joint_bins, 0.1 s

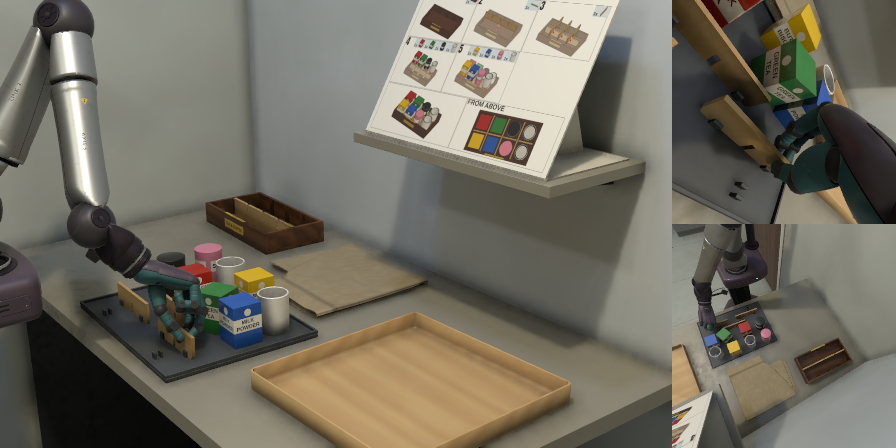R joints 6 34 -54 139 -55 -46 11, 309 -273 45, -1 -40 -92, 100 -3 0, 1, tips 15 39 124, 24 55 125, 7 55 125, -9 40 60, -20 38 54. Torso joints 630. Base. Camera -342 -1607 717, 56 77 -32, 81 -59 -2

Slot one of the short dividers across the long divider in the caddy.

125 116 124 127 114 135 133 1 128 128 128 128 128 128 128 128 128 128 128 128 128 128 128 128 128 128 128
